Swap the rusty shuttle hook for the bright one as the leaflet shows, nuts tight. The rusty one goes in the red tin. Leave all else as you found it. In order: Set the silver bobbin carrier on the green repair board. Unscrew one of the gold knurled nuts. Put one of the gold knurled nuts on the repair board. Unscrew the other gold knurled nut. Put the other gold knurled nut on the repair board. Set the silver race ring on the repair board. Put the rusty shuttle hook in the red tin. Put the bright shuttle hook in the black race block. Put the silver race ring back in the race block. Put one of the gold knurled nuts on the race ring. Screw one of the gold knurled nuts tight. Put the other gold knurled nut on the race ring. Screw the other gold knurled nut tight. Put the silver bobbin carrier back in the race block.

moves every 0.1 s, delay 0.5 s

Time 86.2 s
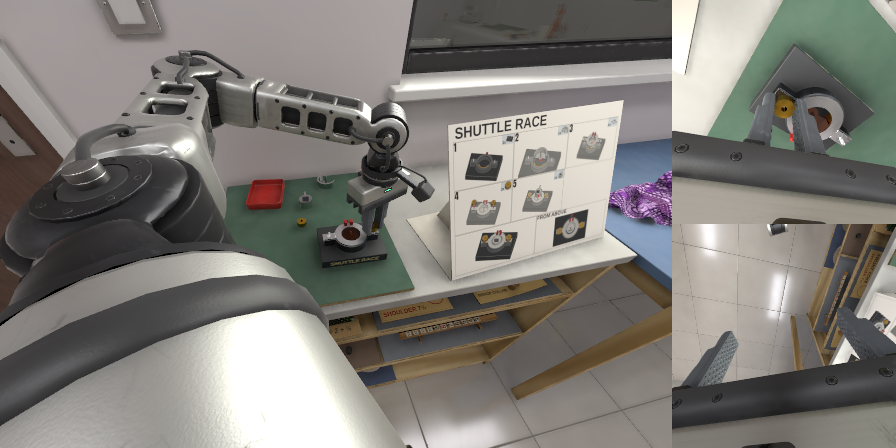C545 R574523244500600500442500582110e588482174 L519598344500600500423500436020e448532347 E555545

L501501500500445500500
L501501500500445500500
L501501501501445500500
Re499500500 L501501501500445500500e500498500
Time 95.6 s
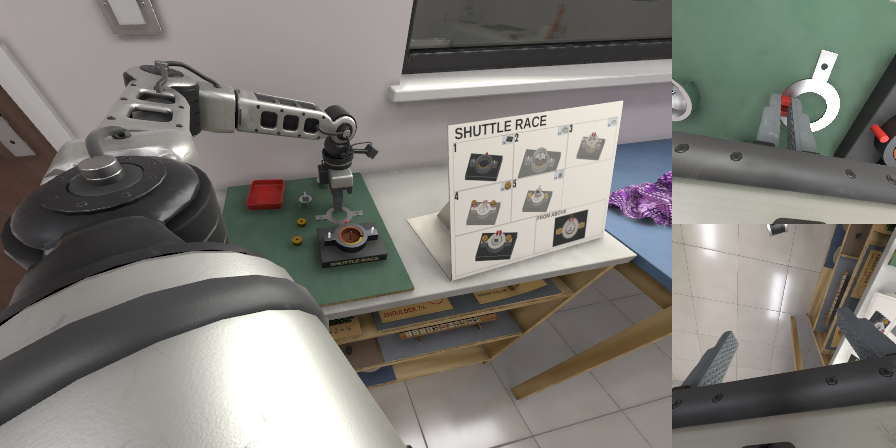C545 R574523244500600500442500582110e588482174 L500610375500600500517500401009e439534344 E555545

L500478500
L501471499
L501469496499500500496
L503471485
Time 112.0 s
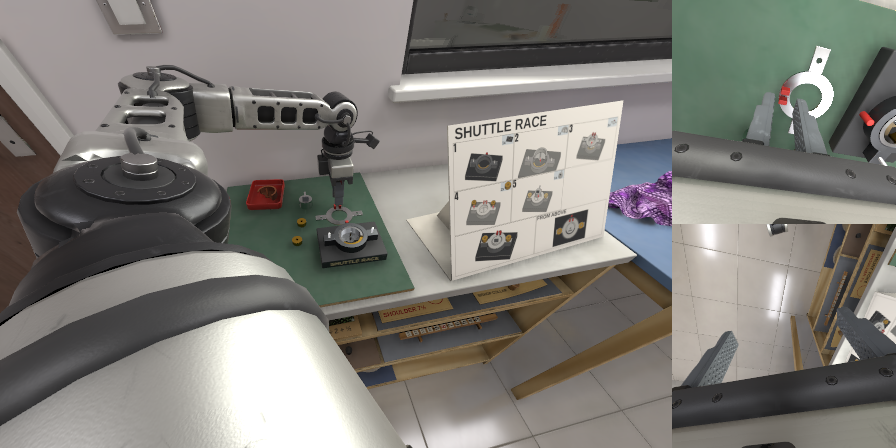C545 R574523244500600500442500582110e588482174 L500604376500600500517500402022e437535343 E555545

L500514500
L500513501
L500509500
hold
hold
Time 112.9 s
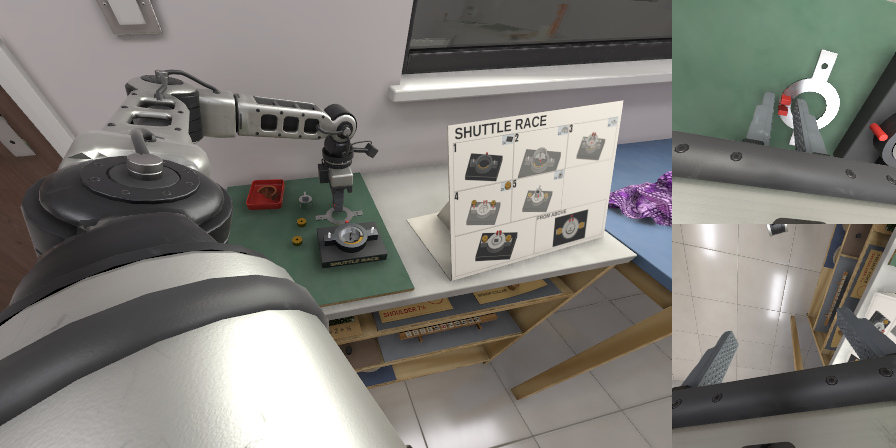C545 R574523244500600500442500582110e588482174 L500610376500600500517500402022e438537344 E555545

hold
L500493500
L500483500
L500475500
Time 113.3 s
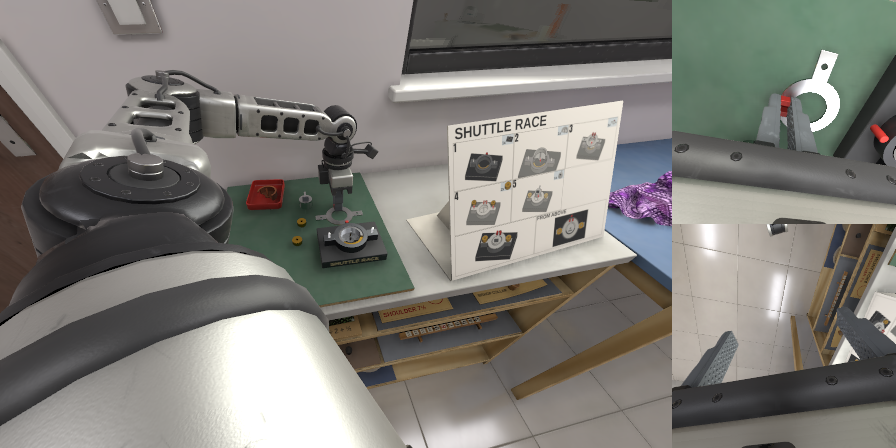C545 R574523244500600500442500582110e588482174 L500610375500600500517500402009e438537344 E555545

L500471500
L501469495
L503470487
L505477475
L508487462500501500500
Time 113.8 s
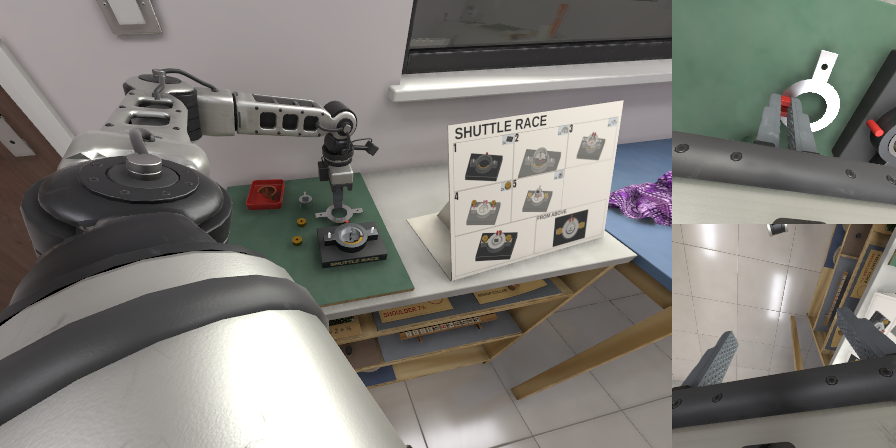C545 R574523244500600500442500582110e588482174 L500606375500600500517500401009e437536343 E555545

L510496455
L511500454
L508506465
L504512480
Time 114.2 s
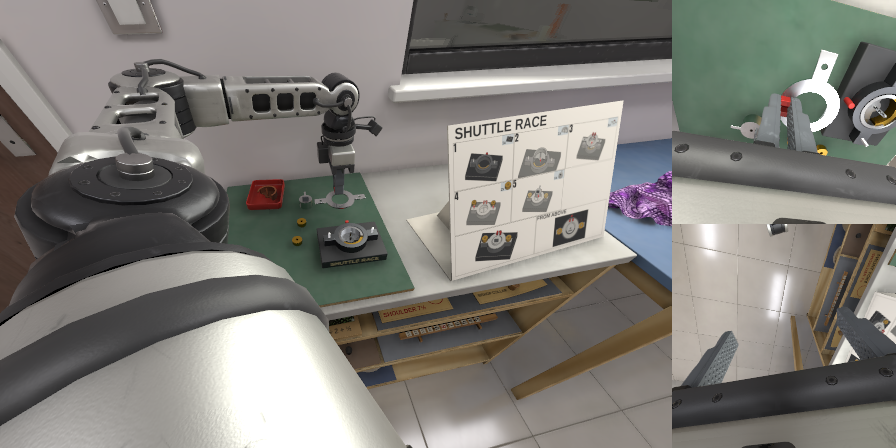C545 R574523244500600500442500582110e588482174 L501594373500600500517500401009e435534342 E555545

L502511491
L501505497
hold
hold
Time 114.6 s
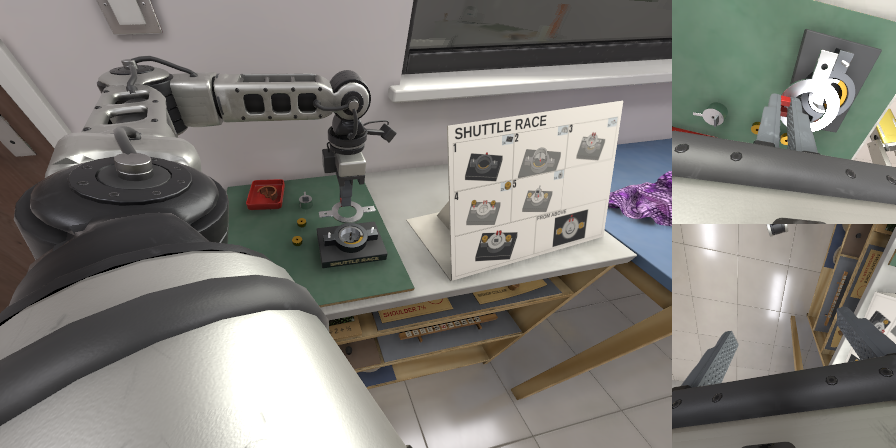C545 R574523244500600500442500582110e588482174 L505590355500600500516500401009e434533342 E555545

hold
L500502501
L501505501
L501506500
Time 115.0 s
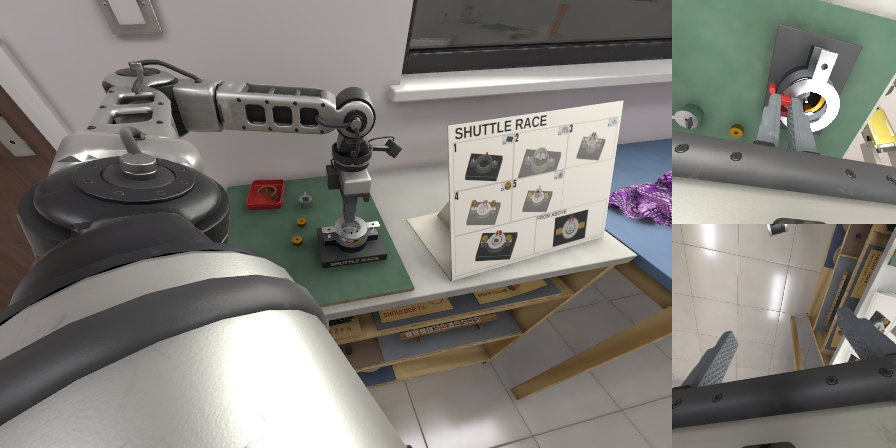C545 R574523244500600500442500582110e588482174 L506594349500600500516500401009e434534342 E555545

L500506500
L500505500
L500505500
L500506500
L500506500
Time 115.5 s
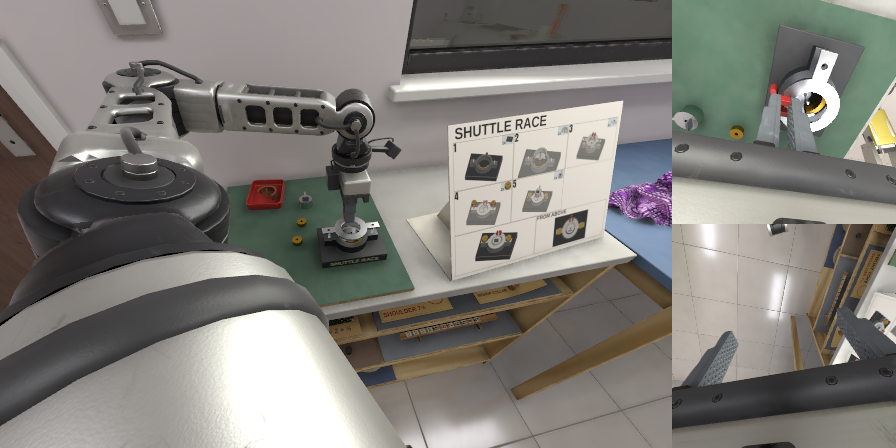C545 R574523244500600500442500582110e588482174 L506595350500600500516500401009e435534342 E555545

L500504500
L500502500
hold
hold
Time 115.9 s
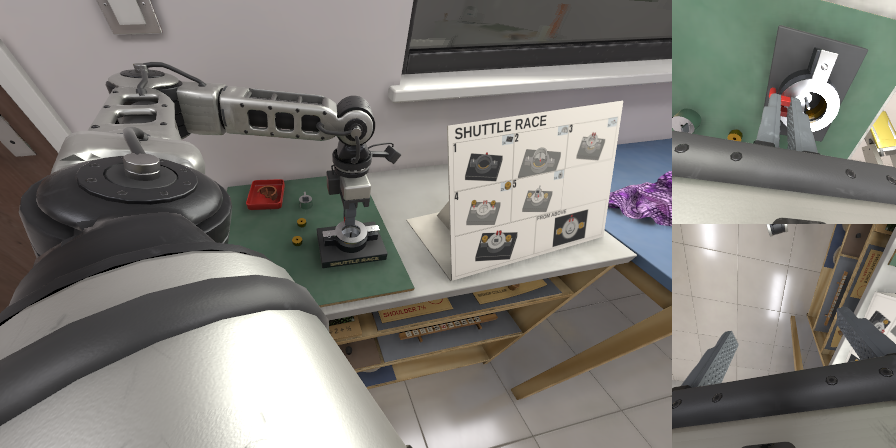C545 R574523244500600500442500582110e588482174 L506598349500600500516500401009e435534342 E555545

L500501500500500500513
L500499500
L499489501501499500500
L496479502501495500511
L485480505500479500500
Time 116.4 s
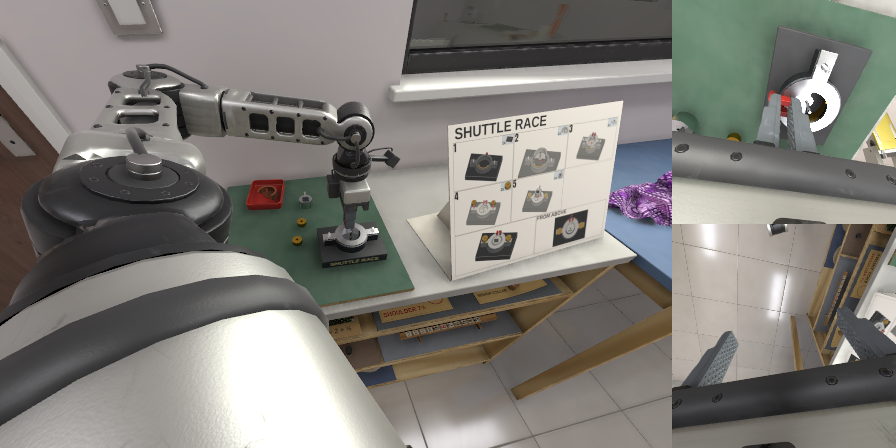C545 R574523244500600500442500582110e588482174 L506599349500600500516500401009e435535342 E555545

L473487510499462500500
L466494513500453500500
L464499514500451500500
L464502513500450500500e476492481
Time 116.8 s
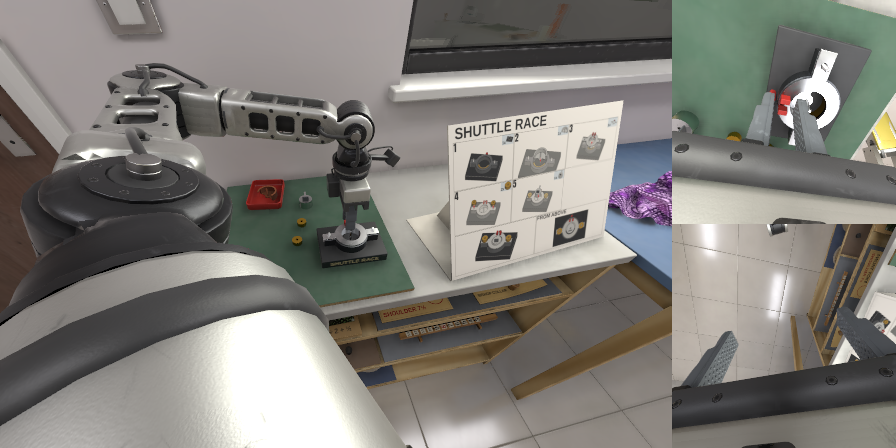C545 R574523244500600500442500582110e588482174 L506598350500600500517500401022e435534342 E555545

L466505513500451500500e478496481
L472515511500460500500e487495487
L478526508500470500500e494496493
L488528504500484501500
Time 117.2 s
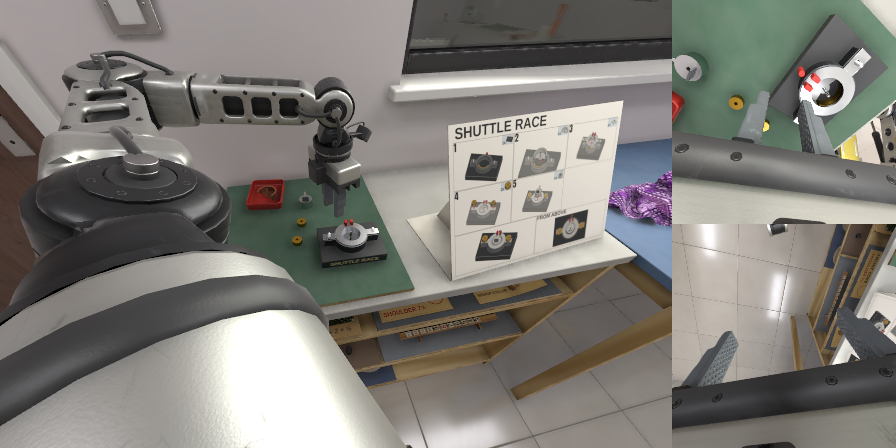C545 R574523244500600500442500582110e588482174 L494591354500600500568500427033e423528335 E555545

L496523501500495500500
L500513500
hold
hold
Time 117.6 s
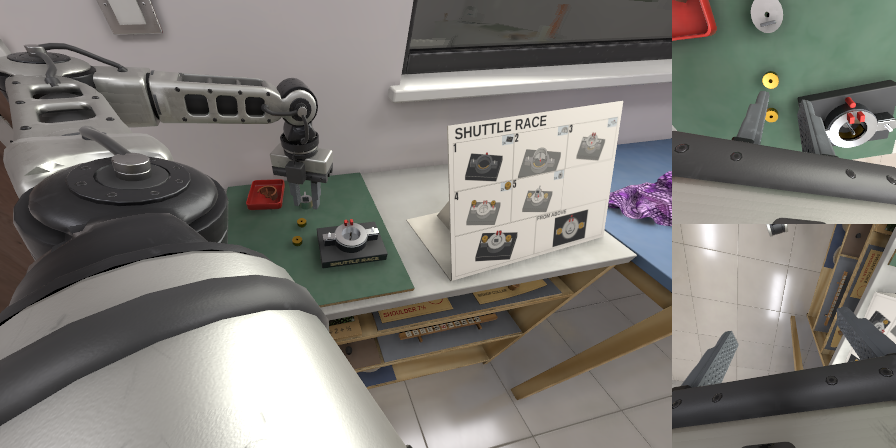C545 R574523244500600500442500582110e588482174 L482595359500600500598500479033e417527329 E555545

hold
L500506500
L500513500
L500515500
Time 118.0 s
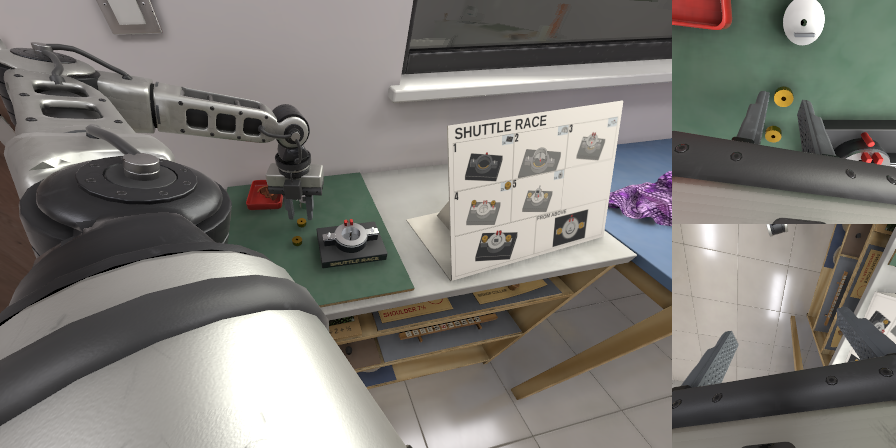C545 R574523244500600500442500582110e588482174 L478604360500600500600500494033e417526329 E555545

L500511500
L500506500
L500502500500500500467
hold
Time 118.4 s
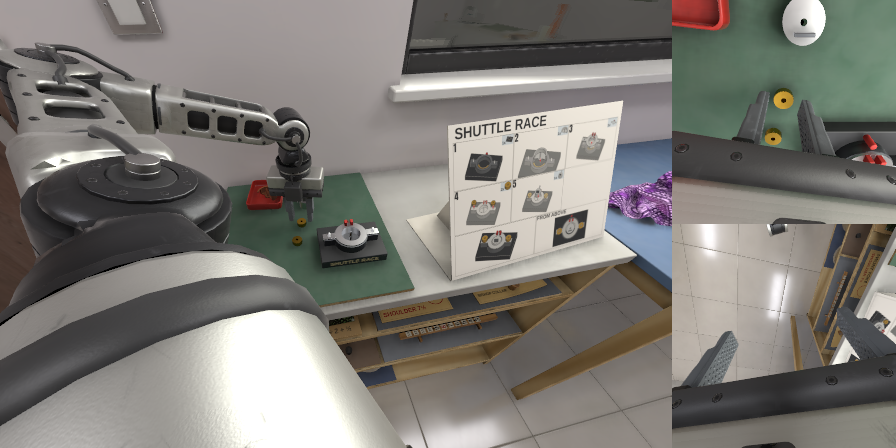C545 R574523244500600500442500582110e588482174 L478606360500600500600500494033e417527329 E555545

hold
hold
L500498500
L500489500
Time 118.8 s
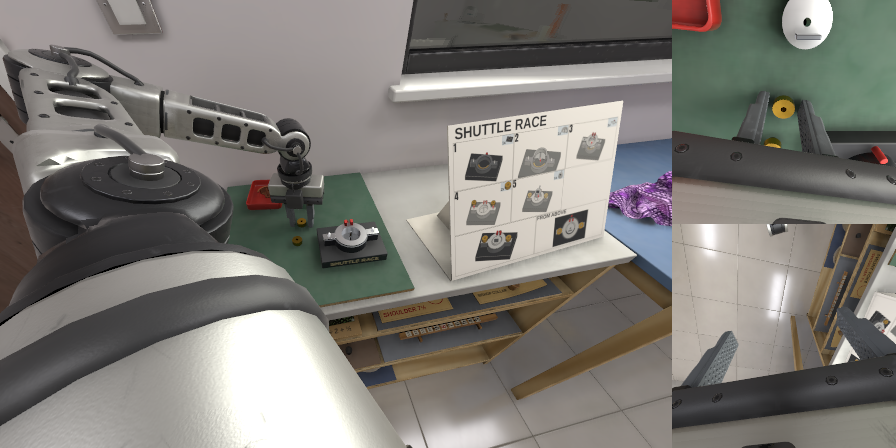C545 R574523244500600500442500582110e588482174 L478610360500600500600500494028e419527331 E555545

L500479500
L500473500
L501471499500498501500
L506470494500488501500
L511472488500476500500
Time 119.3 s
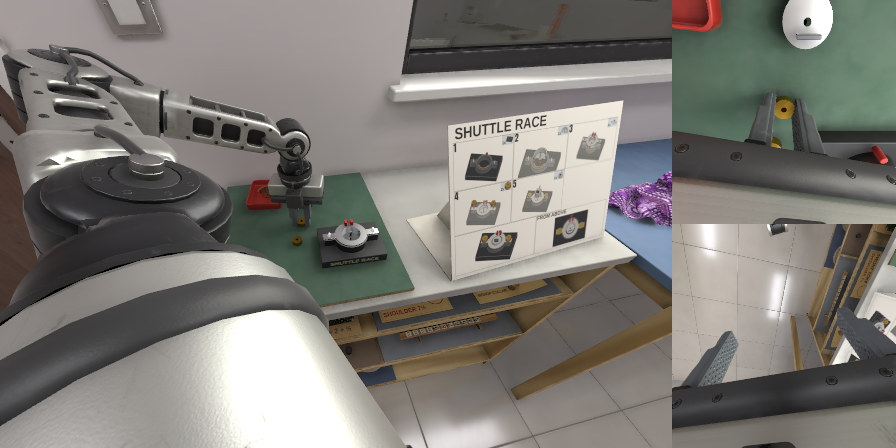C545 R574523244500600500442500582110e588482174 L478609360500600500600500494019e419527331 E555545

L515482482500465500500
L519492478500457500500
L521498477500454500500
L521500477500453500500
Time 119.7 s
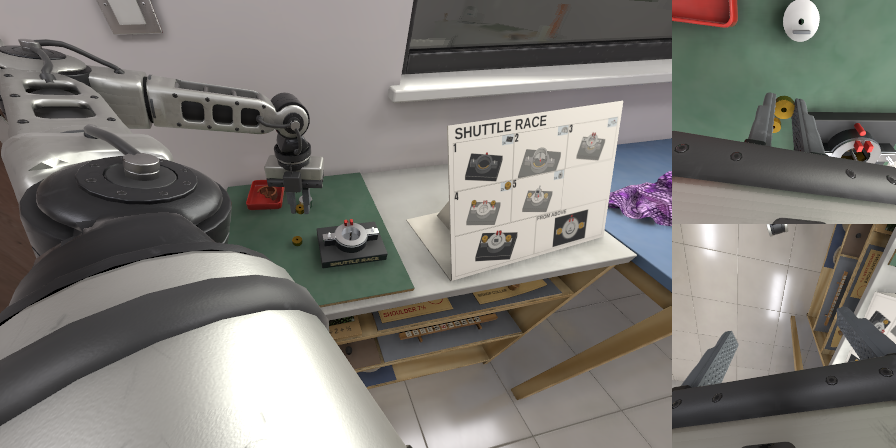C545 R574523244500600500442500582110e588482174 L480596359500600500600500501019e416526328 E555545

L520501477500454500500
L519503479500458499500
L513508485499470499500
L507512492499482500500
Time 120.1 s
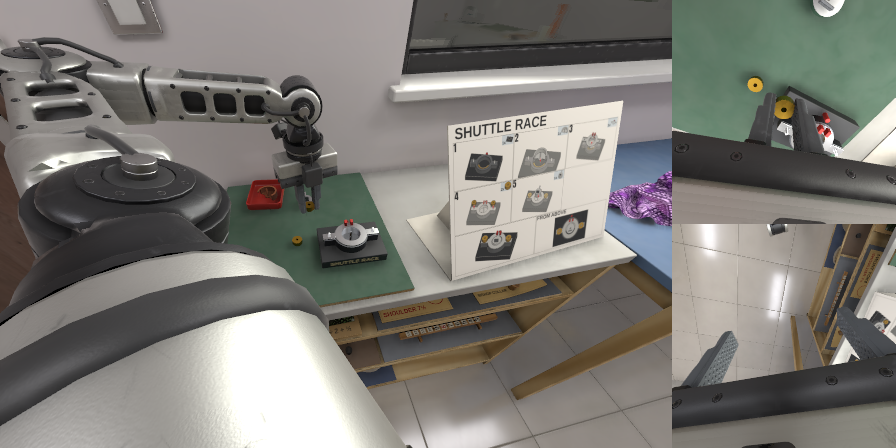C545 R574523244500600500442500582110e588482174 L486591351500600501586500550019e417526329 E555545

L503509497500492500500
L501503499
hold
hold
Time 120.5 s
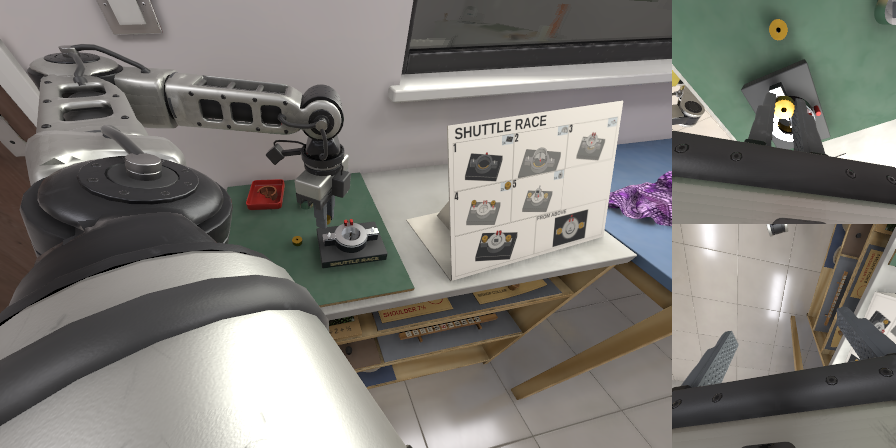C545 R574523244500600500442500582110e588482174 L495592342500600501539500592019e423528334 E555545

L500501501
L500503500
L500504500
L500505500
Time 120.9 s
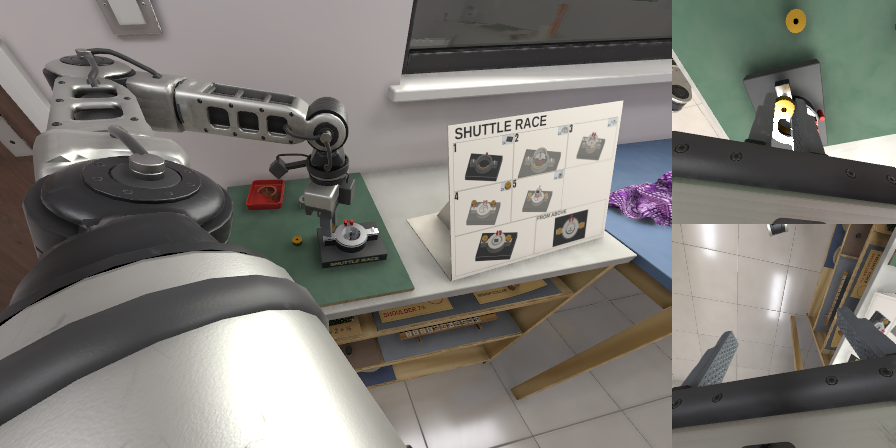C545 R574523244500600500442500582110e588482174 L496595340500600500529500596019e425529336 E555545

L499506500
L499506500
L500505500
hold
L500501500
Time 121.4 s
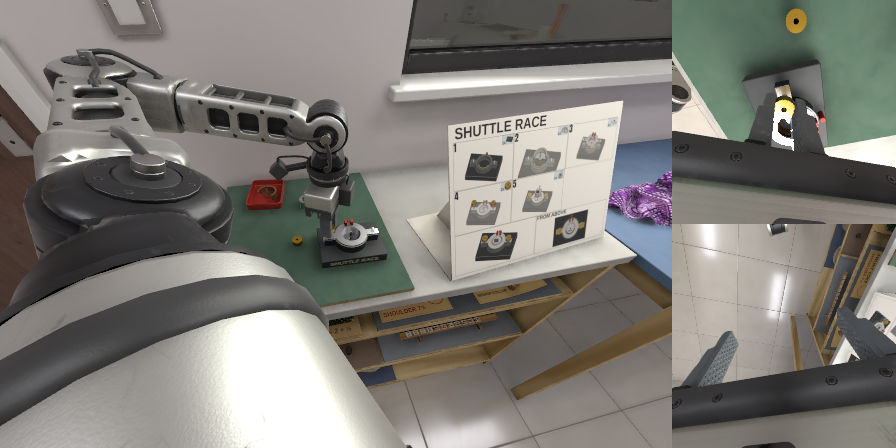C545 R574523244500600500442500582110e588482174 L496596340500600500529500596019e425529336 E555545

hold
hold
L500501500500524500500
L500501500500548500500
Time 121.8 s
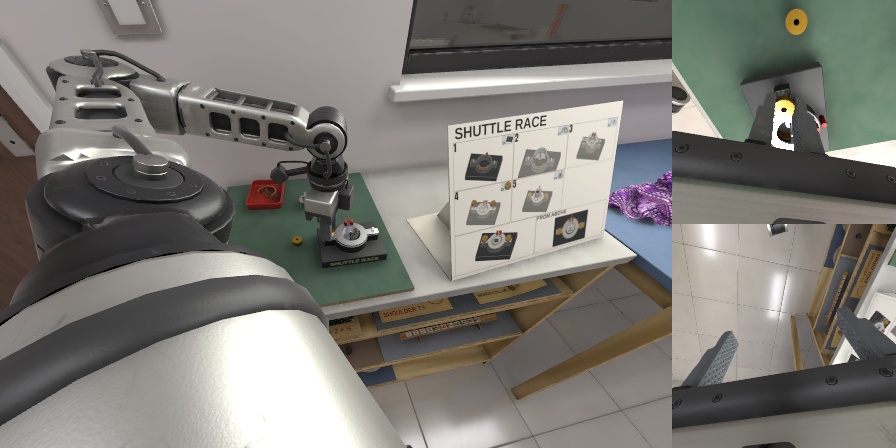C545 R574523244500600500442500582110e588482174 L496598340500600500529500596019e425529336 E555545

L500501500500556500500
L500501500500557500500
L500501500500558500500e499502501
L500501500500558500500
L500501500500558500500
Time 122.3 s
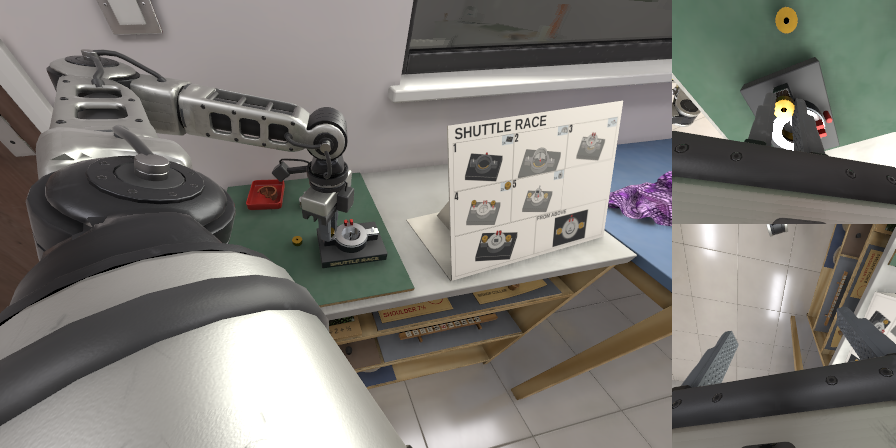C545 R574524244500600500442500582110e588482174 L496598341500600500551500586019e425529336 E555545

L500501500500557500500
L500501500500557500500
L500501500500557500500
L500501500500557500500
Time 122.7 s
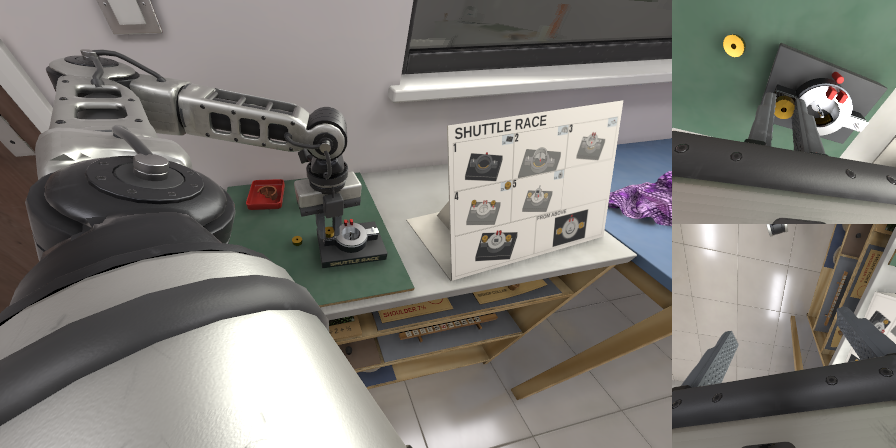C545 R574523244500600500442500582110e588482174 L496598341500600500598500518019e425529336 E555545

L500501500500558501500
L500501500500558501500
L500501500500557500500
Re500499500 L500501500500557500500e499503499
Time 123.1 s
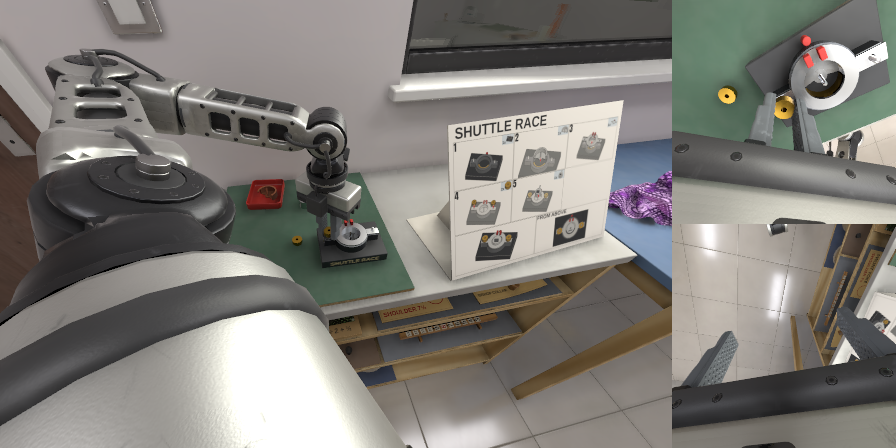C545 R574523244500600500442500582110e588482174 L496598341500600500578500437019e425529336 E555545

L500500500500557500500
L500500500500557500500
L500500500500557500500
L500500500500557500500
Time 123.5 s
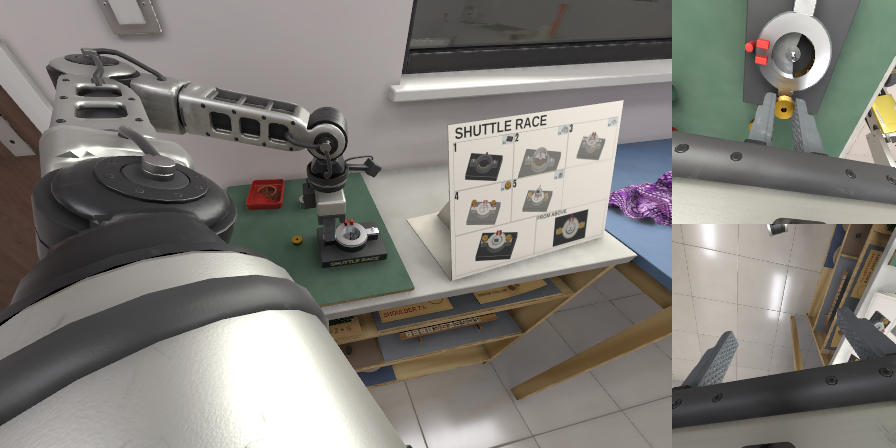C545 R574523244500600500442500582110e588482174 L496598340500600500502500400019e425529336 E555545

L500500500500557500500
L500500500500557500500
L500500501500557501500
L500500501500557501500
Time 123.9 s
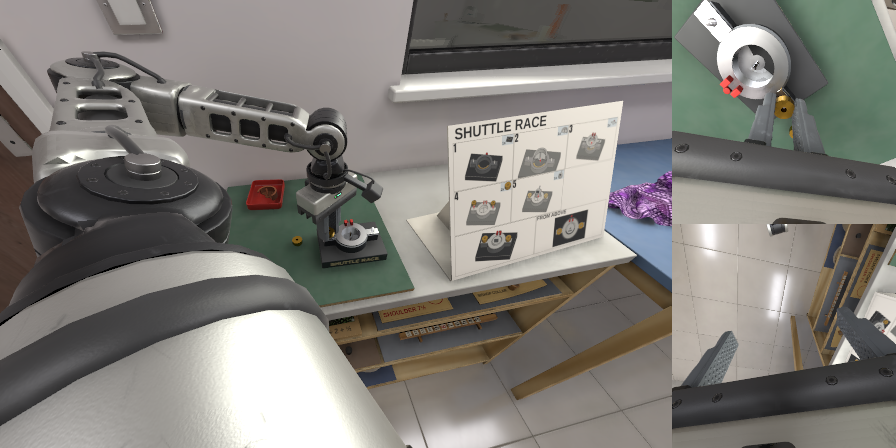C545 R574524244500600500442500582110e588482174 L496598340500600500419500441019e425530336 E555545

L500500500500557500500
L500500500500557500500
L500500500500553500500
L500500500500533500500
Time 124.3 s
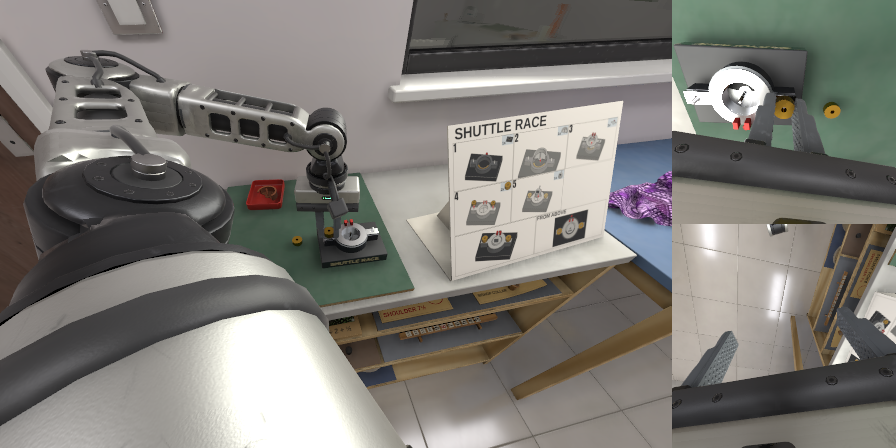C545 R574524244500600500442500582110e588482174 L496598340500600500403500523019e425529336 E555545

L500500500500512500500
hold
hold
L500500500500477500511
